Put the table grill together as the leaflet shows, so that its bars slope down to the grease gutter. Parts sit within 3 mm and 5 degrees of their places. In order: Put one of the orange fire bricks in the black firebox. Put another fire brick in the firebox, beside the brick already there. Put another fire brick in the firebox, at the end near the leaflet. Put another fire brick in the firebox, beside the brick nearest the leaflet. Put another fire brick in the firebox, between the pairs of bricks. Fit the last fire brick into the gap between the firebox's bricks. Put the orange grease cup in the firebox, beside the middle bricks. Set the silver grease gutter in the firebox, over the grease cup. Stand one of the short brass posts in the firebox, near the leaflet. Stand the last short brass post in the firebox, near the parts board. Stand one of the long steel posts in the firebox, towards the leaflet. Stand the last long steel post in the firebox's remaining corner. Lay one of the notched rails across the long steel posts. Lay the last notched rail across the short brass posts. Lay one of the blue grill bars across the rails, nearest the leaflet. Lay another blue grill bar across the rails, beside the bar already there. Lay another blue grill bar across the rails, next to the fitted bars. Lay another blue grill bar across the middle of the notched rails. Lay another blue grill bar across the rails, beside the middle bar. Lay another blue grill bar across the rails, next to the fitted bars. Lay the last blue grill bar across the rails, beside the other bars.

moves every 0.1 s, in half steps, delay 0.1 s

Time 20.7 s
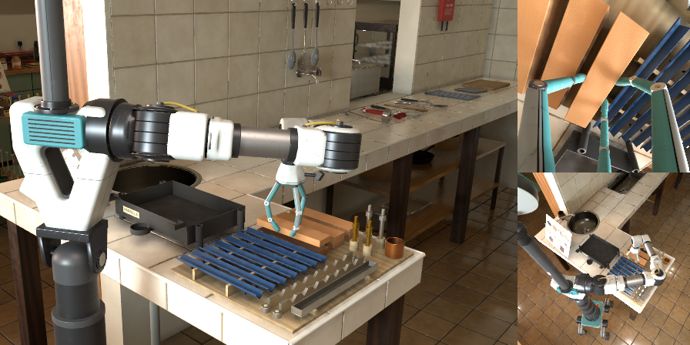C518 R526668646500600500437500422058t500455699i526517698m475517698e542583559

R462400506500460500500t500522496m500486498
R446424509500456500500i500487498
R434456511500454498500t500522497m500487499
R426476513500456498500i501488499e496498536
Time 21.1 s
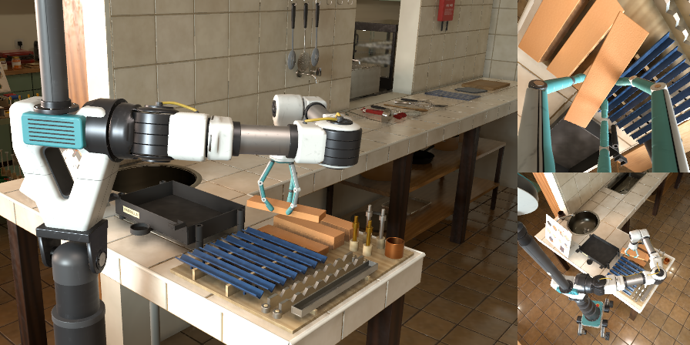C518 R520653647499600501457500410058t500454699i526517698m475517698e542581560

R422488513500456498500e496498536
R422492513500456500500t500521497e494498540
R422494513500454500500m499487498
R424494513500454500500
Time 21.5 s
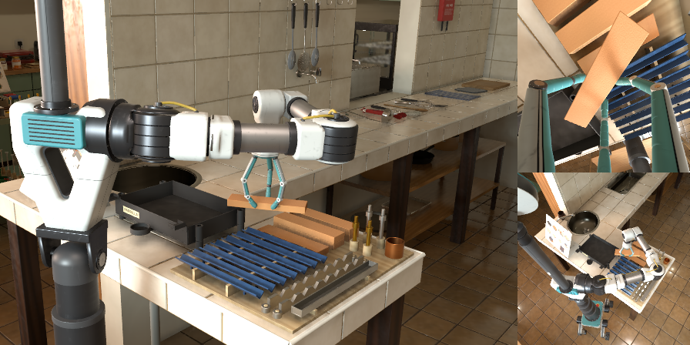C518 R507652650500600500483500401058t500454699i526517699m475517699e542581568

R424494513500454500500
R426494513500456500500
R426494513502456500500
R428494513502454500500
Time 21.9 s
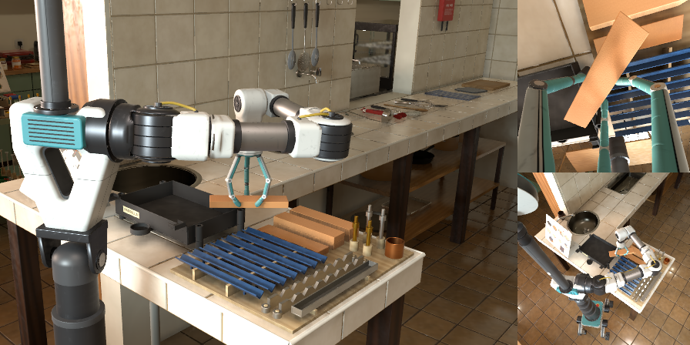C518 R494652653500600500510500401058t500454699i526517699m475517698e540582576

R428494511502454500500
R430494511500454500500
R432494511500456500500
R432494511500456500500
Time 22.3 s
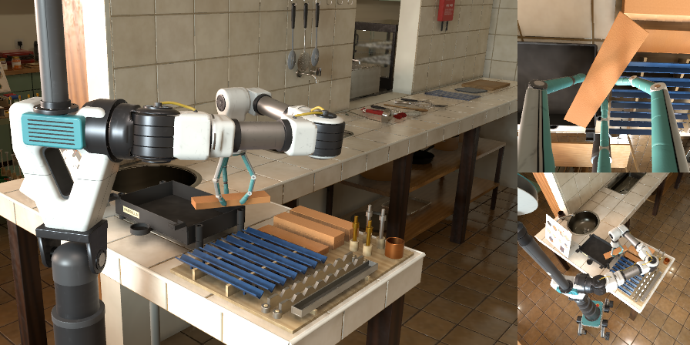C518 R482652656500600500537500407058t500454699i526517699m475517698e537583585

R434494511502456500500
R434494509502456500500
R438500509502456500500
R444508507500460500500
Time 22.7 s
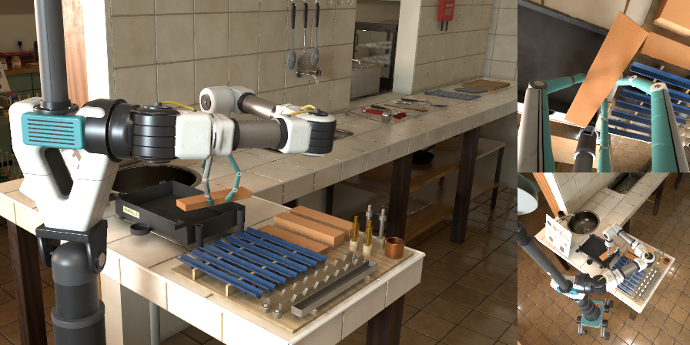C518 R471652658500600500561500420058t500454699i526517699m475517698e533584594

R462520506500470502500
R478530502500480502500e496510504
R492524500e502508494
R496510498502496500500e502502494
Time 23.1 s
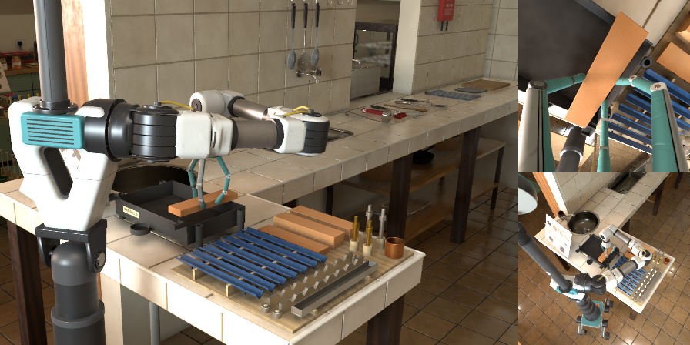C518 R465656659499600500574500432058t500454699i526517699m475517698e530586599

Re504498494
hold
hold
hold
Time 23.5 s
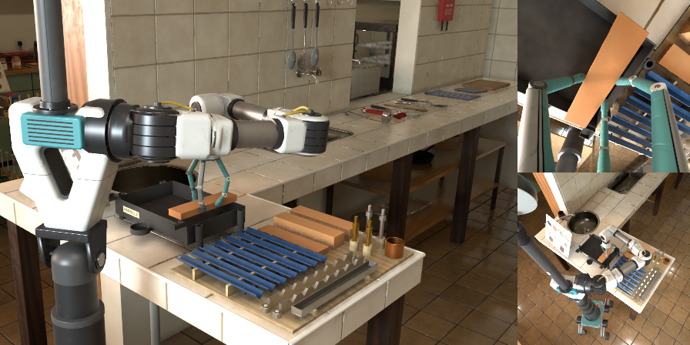C518 R465657659500600500574501433058t500454699i526517699m475517698e530586599

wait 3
R496496496
hold
R496496496
hold
hold
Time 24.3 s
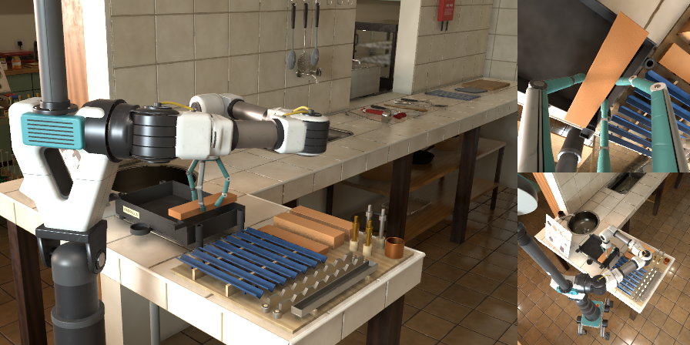C518 R465657659500600500574501433058t500454699i526517699m475517698e530586599

R496500496
R496508496
R496528496
R496546498
R496556498
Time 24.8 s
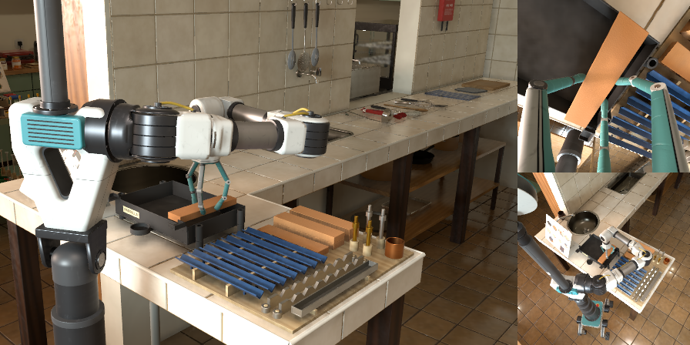C518 R465661659500600500574501433058t500454699i526517699m475517698e530587599

R496556498
R498544498
R498530498
R498514498
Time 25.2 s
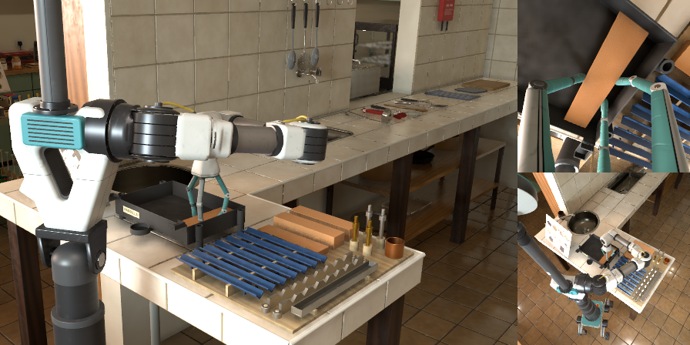C518 R465671659500600500574500433058t500454699i526517699m475517698e530591599

R496502498
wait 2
R498498498t500511499i500494500m500494500
Rt500501500i500500501m500500501
Rt500499500i501500500m499500500
